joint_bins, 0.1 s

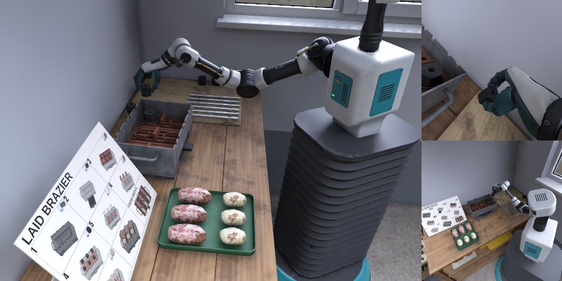R joints 47 38 80 30 -69 2, 646 -513 943, 27 -6 -96, 95 -17 28, 36, tips 15 21 124, 23 72 126, 6 73 125, -10 41 58, -21 41 52. Torso joints 256. Base. Camera 891 762 1561, -33 -76 -57, -93 37 3

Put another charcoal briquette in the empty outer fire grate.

131 127 134 138 120 121 56 128 128 128 128 128 128 128 128 128 128 128 128 128 128 128 128 128 128 128
